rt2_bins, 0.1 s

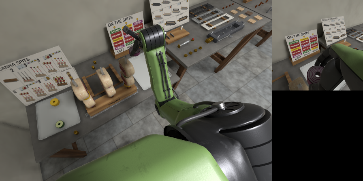R 544 -203 422, 34 33 -88, 70 -71 0, 48, tips 15 16 124, 23 77 125, 6 79 125, -11 43 56. Base. Camera 111 -27 834, 46 -20 -87, -40 -92 0

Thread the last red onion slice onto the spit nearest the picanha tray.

0 130 136 128 128 130 137 167 128 128 128 128 128 128 128 128 128 128 128 128 128 128 128
